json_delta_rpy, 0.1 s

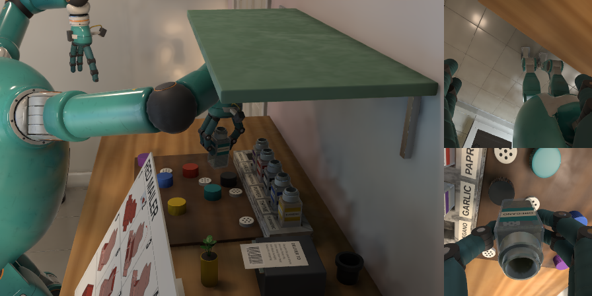R 443 -344 120, -5 15 -99, -99 13 7, 35, tips 0 -26 145, 12 27 147, -12 27 147. L 319 196 220, 0 0 -100, 0 -100 0, 126, tips 0 75 145, 12 -74 147, -12 -74 147. Base. Camera -257 -1277 617, 55 73 -40, 80 -60 0

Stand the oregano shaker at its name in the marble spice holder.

{"right": {"grip": 0.16}}
